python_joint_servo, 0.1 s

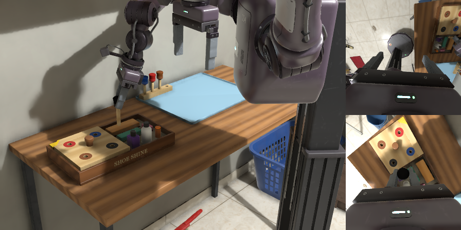R joints 95 47 -98 119 -74 -17 148, 473 -141 179, 33 7 -94, 21 -98 0, 29. L joints 163 43 -107 136 -75 61 -145, 272 131 418, 0 0 -100, 52 -85 0, 110. Torso joints 762. Base. Camera 366 1067 734, -5 -89 -44, -100 5 1
right.servo_j([1.655, 0.824, -1.712, 2.084, -1.294, -0.293, 2.592])
right.gripper.move(0.029)
left.servo_j([2.843, 0.748, -1.862, 2.373, -1.301, 1.061, -2.526])
left.gripper.move(0.110)
torso.move(0.762)
base.move(0.000, 0.000, 0.000)

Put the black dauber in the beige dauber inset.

right.servo_j([1.635, 0.672, -1.713, 1.980, -1.284, -0.302, 2.613])
right.gripper.move(0.024)
left.servo_j([2.845, 0.747, -1.861, 2.370, -1.303, 1.065, -2.527])
torso.move(0.761)
